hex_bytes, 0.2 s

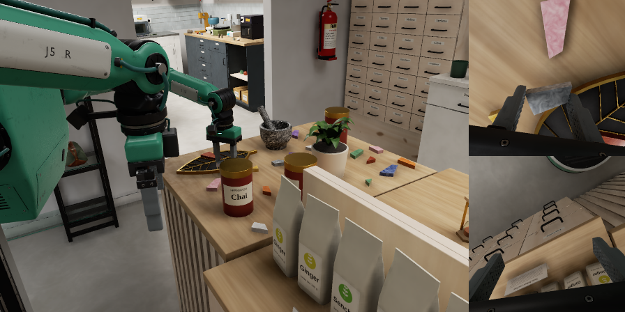R -139 292 493, 0 100 0, -16 0 99, 110. L -58 518 1121, 0 100 1, -87 0 50, 51. Base. Camera 581, -2 41 91, 100 5 0

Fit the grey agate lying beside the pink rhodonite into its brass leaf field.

8008008008008008000007A99077E67F780233F9F2800800800
